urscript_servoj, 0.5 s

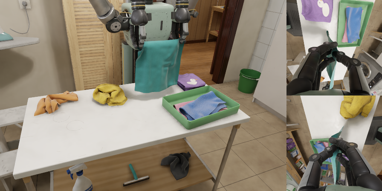R joints 157 37 -129 112 -74 38 -25, 491 -234 1096, 20 -1 -98, -98 0 -20, 0, tips 0 -2 144, 23 -5 144, 0 12 150, -23 -5 144. L joints 146 5 -112 92 -70 45 -3, 494 -24 1098, 17 -1 -99, 99 1 17, 0, tips 0 3 142, 23 0 144, 0 -12 148, -23 0 144. Torso joints 604. Base. Camera 1327 -592 1374, -78 36 -51, 40 92 3
servoj([2.7474, 0.6455, -2.2535, 1.9549, -1.2918, 0.6664, -0.4338]) # right
rq_move(255) # right
set_thumb([0.000, -0.002, 0.144]) # right
set_index([0.023, -0.005, 0.144]) # right
set_middle([0.000, 0.012, 0.150]) # right
set_ring([-0.023, -0.005, 0.144]) # right
servoj([2.5397, 0.0849, -1.9538, 1.6131, -1.2192, 0.7803, -0.0450]) # left
rq_move(255) # left
set_thumb([0.000, 0.003, 0.142]) # left
set_index([0.023, 0.000, 0.144]) # left
set_middle([0.000, -0.012, 0.148]) # left
set_ring([-0.023, 0.000, 0.144]) # left
set_torso([0.604])
set_base([0.000, 0.000, 0.0000])

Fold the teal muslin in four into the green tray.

set_thumb([0.000, 0.008, 0.139]) # right
set_index([0.023, -0.005, 0.143]) # right
set_middle([0.000, -0.003, 0.144]) # right
set_thumb([0.000, -0.004, 0.139]) # left
set_middle([0.000, 0.000, 0.144]) # left
set_base([0.000, 0.000, -0.0002])
